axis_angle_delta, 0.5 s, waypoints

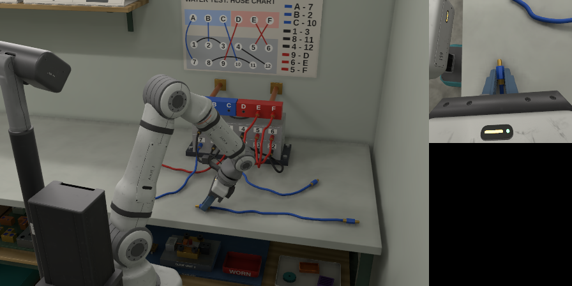R 399 -100 865, -8 53 -84, 99 16 0, 15. Base. Camera -847 -581 1739, 85 30 -44, 33 -94 -1

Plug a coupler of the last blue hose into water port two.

position: 0.8 13.0 7.4; rotation: 0.00 0.00 -1.00 23.3; gripper: 0.0
